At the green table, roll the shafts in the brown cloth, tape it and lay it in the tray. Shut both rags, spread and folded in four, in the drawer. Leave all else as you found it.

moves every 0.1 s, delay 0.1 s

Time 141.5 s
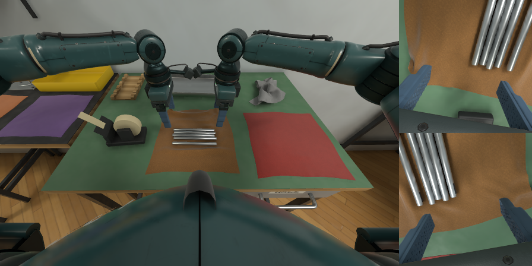C550 R516590341493600499501502600096e587534309 L476591341507600499499499400096e406529306 E500550

R492499480501500500504 L507499483501500500504
R494499486 L505499488
R497499493 L503500493
R498500497500500500500 L502500497500500500500
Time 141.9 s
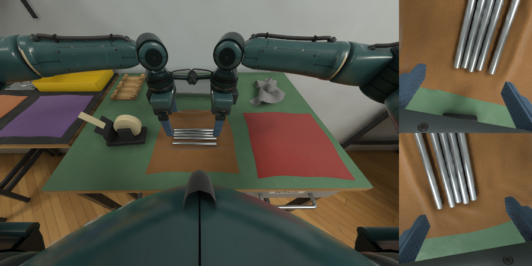C550 R513589335493600500501500600100e587533308 L478590335507600500499500400100e406529305 E500550

hold
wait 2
R500501500 L500501500
R499503499 L501503499
R498506498 L502506498
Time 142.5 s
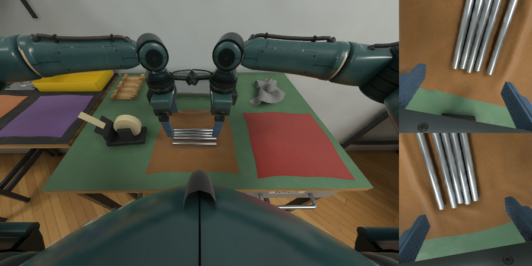C550 R513589335493600500501500600100e587534309 L478591335507600500499500400100e406529306 E500550

R497508497500500500497 L503507497500500500497
R497508496 L503508497
R496508496 L503509496500500500496
R496509496 L504509496e501501501
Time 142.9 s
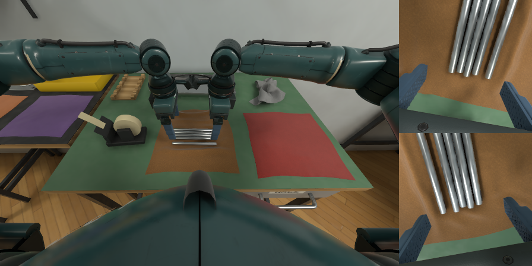C550 R512593333493600500501500600097e586535309 L480594333507600500499500400096e407530306 E500550

R496509496 L504509496e501501501
R497509496 L504509497e501502501
R497509496500499500496 L503509497
R498509497 L503509497500500500497
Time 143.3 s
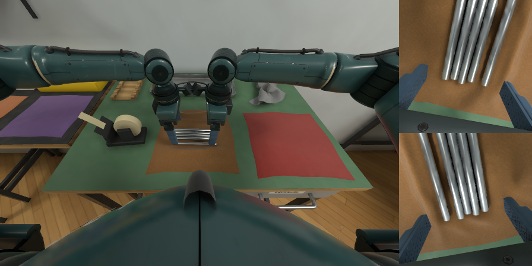C550 R510597332493600500501500600097e585537310 L481598332507600500499500400096e408531307 E500550

R498510498 L502510498
R499510499 L501510499
R500510499 L500510499
R500509497 L500509498
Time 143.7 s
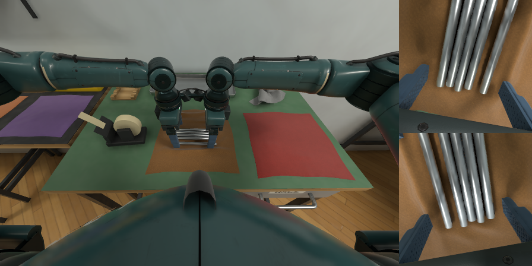C550 R509601331493600500500500600093e585540310 L482602331507600500499500400093e408534307 E500550

R500507495 L500507496
R500504493 L500504493
R501501491500500500497 L499502490501500500497
R501500490 L499500489
